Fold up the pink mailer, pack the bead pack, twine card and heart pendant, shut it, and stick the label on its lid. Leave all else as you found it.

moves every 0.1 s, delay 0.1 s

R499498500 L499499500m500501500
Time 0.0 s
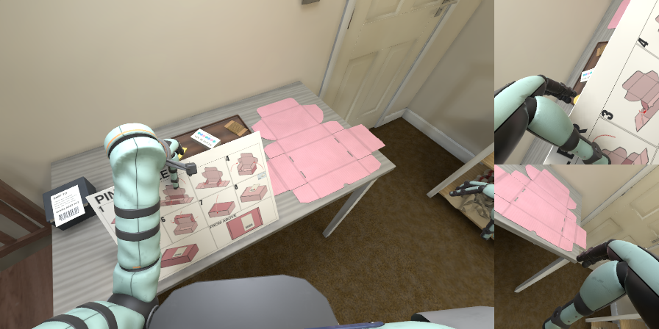C554 R619618302500600500492500600080t513490603i518589604m503590605e615592209 L456616331500600500508500400081t513510603i518411604m503411605e446623257 E495552

L499499499499498497500t500494501i500506501m500506500e501500501
R499499499 L499499499498495493500t500489501i500511501m500512500e502499502
L498498499497492490500t500488501i500513501m500512500e502498503
L499498499497491489500t500488500i500511500m500512500e503498503
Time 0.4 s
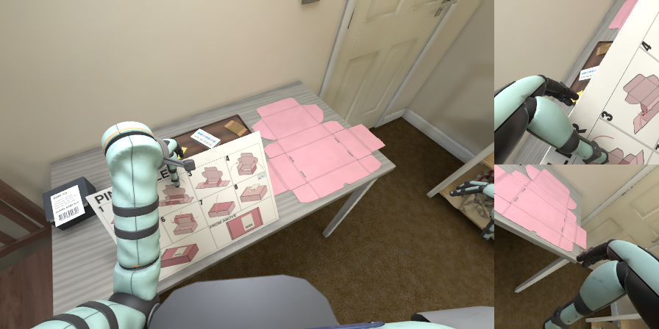C554 R619618302500600500492500600080t513490603i518589604m503590605e615592209 L456616330507600498513497401070t513502605i518420606m503419605e447623257 E495552

L499499499497492489500t500489500i500511500m500512500e503499502
L499499499496492489500t500488500i500510500m500512500e503499503
L499498499496491489500t500488500i500511500m500512500e502498503
L498498498496491489500t500490500i500505500m500505500e501499501
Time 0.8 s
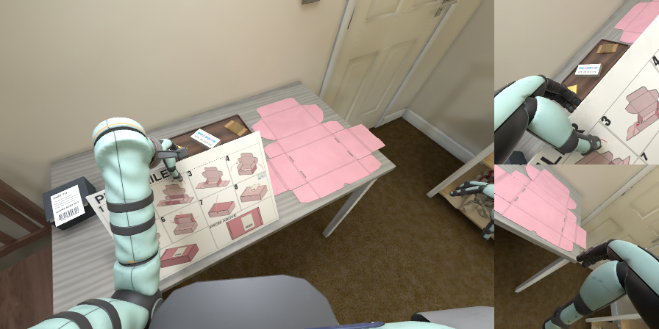C554 R619618302500600500492500600080t513490603i518589604m503590605e615592209 L457615330525597494525488404043t513489605i518433606m504434605e448623259 E495552

L498499498497492489500t500497500i500506500m500505500e501500500
L499499499497492489500t500497500m500503500e500500500
L499499498496492489500t500498499i500504499m500502499e499500501
L499499498496491489500t501489498i500508498m500504499e499500500
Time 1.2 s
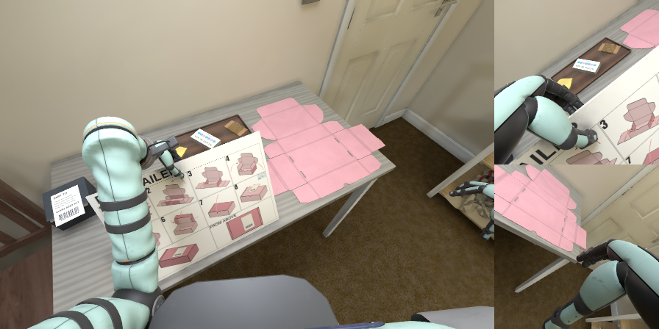C554 R619618302500600500492500600080t513490603i518589604m503590605e615592209 L457615330542591493534478409029t513482605i518440606m504440605e448622259 E495552

L498499499497491490500t500498500i500502500m500501500e498501499
L499499499497492490500t500493498i500505499m500503499e496501499
L499499498497492489500t499504501i500496501m500499501e493502498
L498499498497492490500e491502497
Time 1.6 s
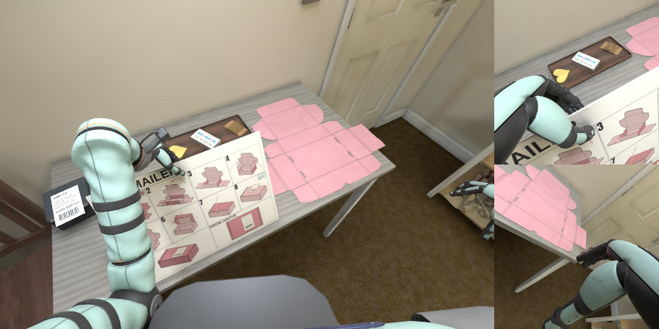C554 R619618302500600500492500600080t513490603i518589604m503590605e615592209 L458615329557582495541467415019t513476603i518445605m504443604e447623259 E495552

L499499498497495493500i500496501e493501498
L499499499499498497500t500502500
L499499500
Lt500498500i500501500m500501500
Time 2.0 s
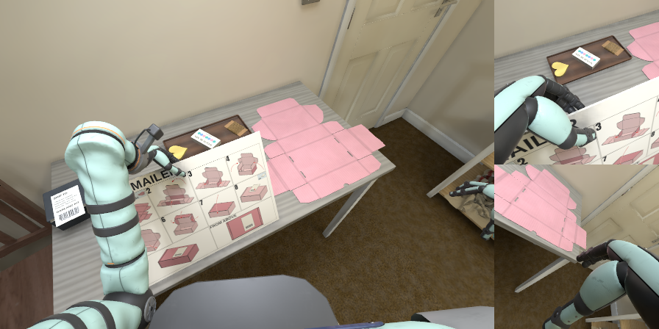C554 R619618302500600500492500600080t513490603i518589604m503590605e615592209 L458615329563577497544461419026t512480604i518441606m504441606e444623258 E495552

Lt500495500i500506500m500506500
hold
Lt500495500i500506500m500506500
Lt500496500i500506500m500506500
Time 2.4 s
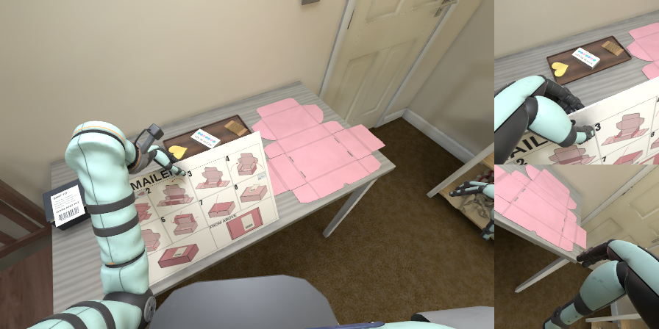C554 R619618302500600500492500600080t513490603i518589604m503590605e615592209 L458615329563577497544461419016t513476604i518447606m504447606e444623258 E495552

Lt500496500i500506500m500506500
Lt500496500i500506500m500506500
Lt500501500i500507500m500506500
Lt500499500
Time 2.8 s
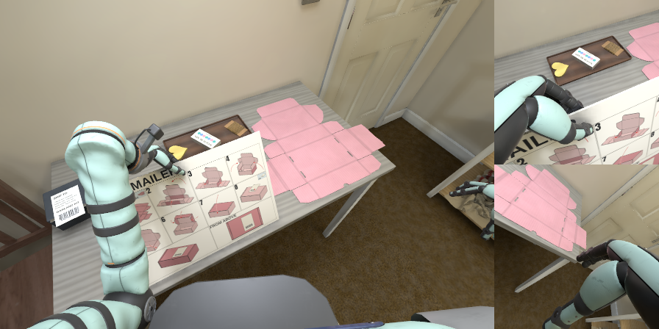C554 R619618302500600500492500600080t513490603i518589604m503590605e615592210 L458615329563577497544461419006t513473605i518454606m504454606e444623258 E495552

Lt501493498i500505498m500502499
Lt502482494i499510495m500505497
Lt503475490i499513493m500507496
Lt502477490i499513493
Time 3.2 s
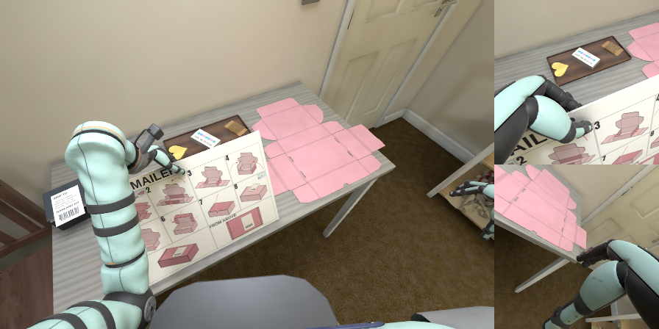C554 R619618302500600500492500600080t513490603i518589604m503590605e615592209 L458615329563577497544461419000t513469604i517458605m503458604e444623258 E495552

Li499514493
hold
Lm501506497
L494498497t502479491e494501499
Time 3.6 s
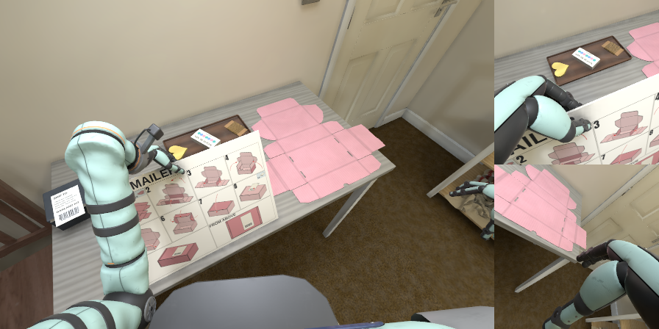C554 R619618302500600500492500600080t513490603i518589604m503590605e615592209 L458615329563577497544461419000t513468604i519458605m503458604e444623258 E495552

L487497493e483503497
L479497489e470503493
L472498485e457503489
L467499482e449500484
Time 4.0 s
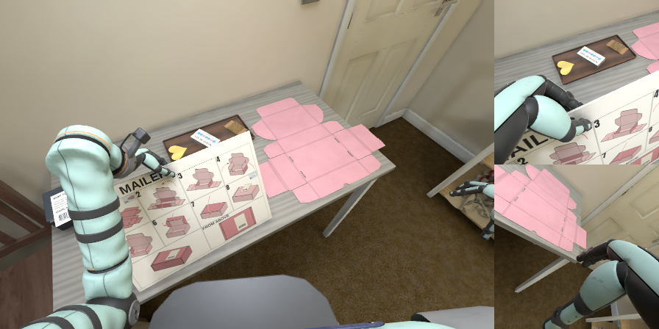C554 R619618302500600500492500600080t513490603i518589604m503590605e615592209 L451614325563578497544461419000t514468604i519458605m503458604e437624256 E495552

L464499481e447497479
L463498481e448492476
L463499481e456491474
L463499481e470493475
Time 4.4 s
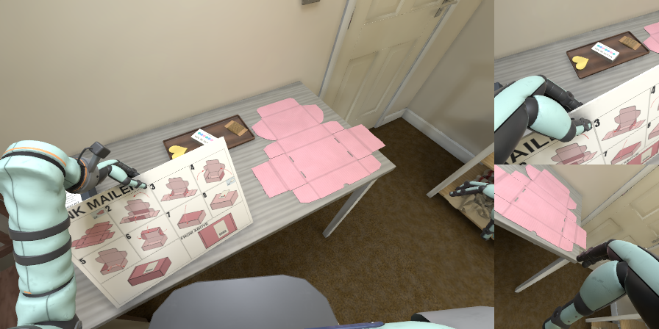C554 R620618302500600500492500600080t513490603i518589604m503590605e616592209 L436614317563577498544461419000t514468604i519458605m503459604e415623247 E495552

L464498481e480495477
L464498481e485495478
L463499481t500479491i497515492e487495479
L463499481e488495480
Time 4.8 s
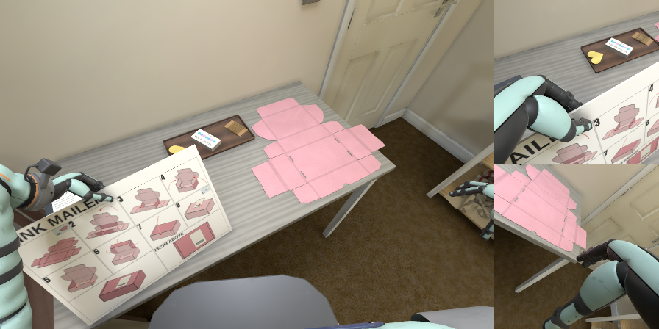C554 R620618302500600500492500600080t513490603i518589604m503590605e616592209 L420614309564577498544461419000t514468604i519458605m503459604e404621236 E495552

L464499481e488494481
L464499482e489494482
L464499482e490493484
L464499481e490493485
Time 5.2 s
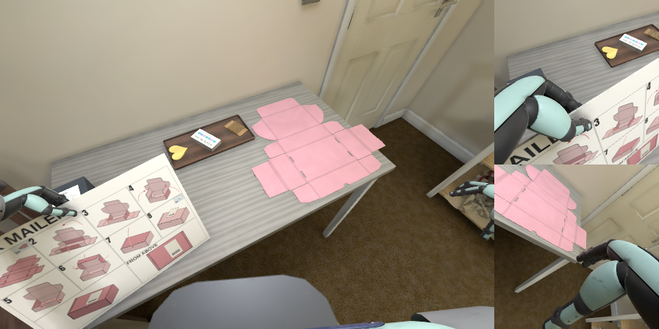C554 R620618302500600500492500600080t513490603i518589604m503590605e616592210 L404614300564577498544461419000t514468604i518458605m503459604e400618227 E495552

L464499481e490493486
L466499482e491493488
L468498484e492493490
L474500487e494494493
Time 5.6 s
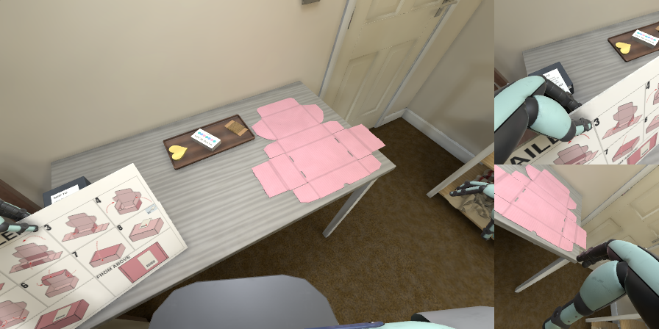C554 R620618302500600500492500600080t513490603i518589604m503590605e616592210 L388614292564577498544461419000t514468604i518458605m503459604e396615221 E495552

L480501489e496496495
L487500493
hold
L499499500
